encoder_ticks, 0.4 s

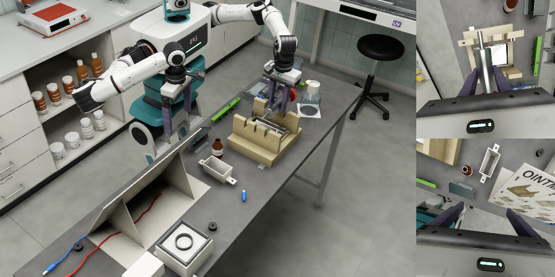R joints 117 74 -86 124 -66 110 -136, 320 -320 225, 0 0 -100, 18 -98 0, 128. L joints 111 -2 -106 49 -63 92 -44, 546 -7 191, -1 0 -100, -100 5 1, 43. Torso joints 380. Base. Camera 1046 -1166 1122, -43 61 -66, 82 58 0
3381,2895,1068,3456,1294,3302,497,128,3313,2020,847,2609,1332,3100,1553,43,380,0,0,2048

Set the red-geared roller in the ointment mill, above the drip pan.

3381,2896,1069,3456,1296,3302,496,128,3284,1967,840,2520,1317,3098,1521,33,380,0,0,2048
